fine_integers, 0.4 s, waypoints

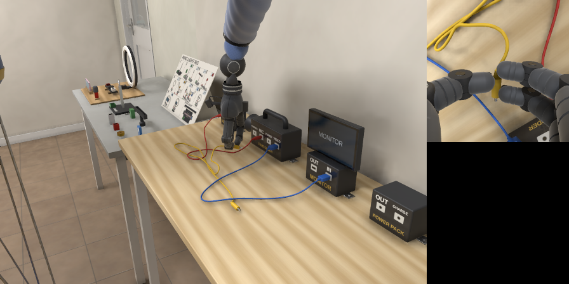R 634 -507 62, -2 4 -100, 98 22 -1, 3, tips 0 -15 159, 15 8 161, -15 12 160. Base. Camera -352 -1015 558, 79 46 -40, 48 -87 -5
63429,-50663,6168,-19449,-24204,-273,263,0,-1520,15873,1517,794,16114,-1517,1192,16011,0,0,0

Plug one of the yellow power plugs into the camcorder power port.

65320,-52711,6431,-13736,-28512,329,0,0,-877,15519,1517,104,15710,-1517,754,15772,1,0,0
